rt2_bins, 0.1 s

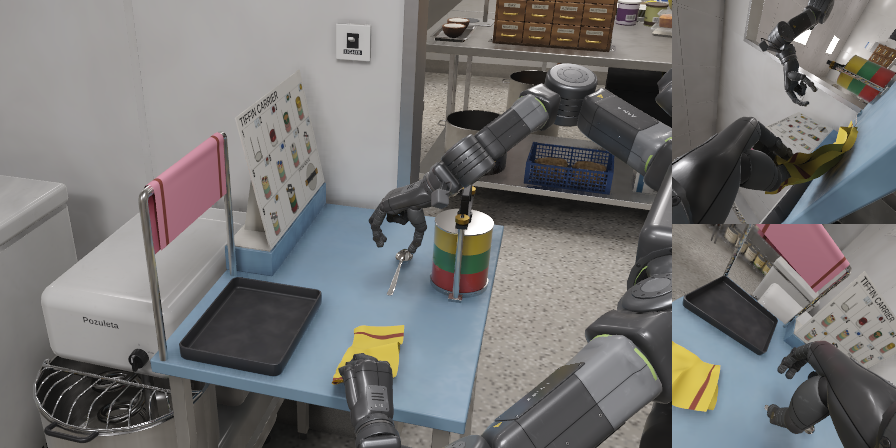R 518 -76 993, 10 -8 -99, 99 14 9, 45, tips 15 17 124, 24 77 125, 6 77 125, -10 40 66, -21 39 59. L 461 177 879, 70 -58 -42, -11 49 -87, 0, tips 16 -41 124, 25 -51 126, 3 -46 125, -10 -43 56, -22 -42 51. Base. Camera 15 1025 1642, 45 -77 -45, -87 -50 0

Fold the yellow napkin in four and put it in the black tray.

0 128 128 128 128 128 128 136 128 128 128 128 128 128 128 128 128 128 128 128 128 128 128 128 128 128 128 128 128 255 128 128 128 128 128 128 128 128 128 128 128 128 128 128 128 128 128 128
